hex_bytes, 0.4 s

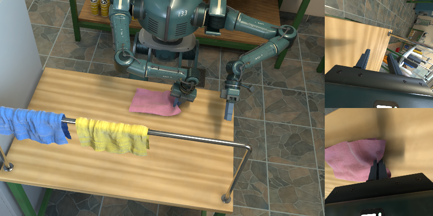R 164 1395 1104, -24 97 3, 96 25 -10, 3. L 363 1254 935, -9 65 -75, -8 -76 -64, 49. Base. Camera 2210, 6 79 61, 100 -7 0

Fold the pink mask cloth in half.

7FC7ED7E48037FF801FB38008008008008008008D5800800800
